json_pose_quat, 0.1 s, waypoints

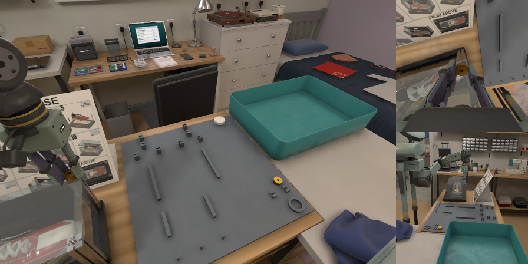R 589 90 193, 0 -1 -100, -33 -94 1, 25. Base. Head -29 41. Camera 230 -41 533, 66 -36 -66, -48 -88 0
{"arm": {"position": [0.589, 0.090, 0.193], "rotation": [0.005, 0.986, -0.169, 0.001], "gripper": 0.025}, "base": [0.000, 0.000, 0.000], "head": [-0.499, 0.722]}

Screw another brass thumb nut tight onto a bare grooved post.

{"arm": {"position": [0.590, 0.092, 0.193], "rotation": [0.005, 0.991, 0.134, 0.002], "gripper": 0.035}, "head": [-0.488, 0.721]}
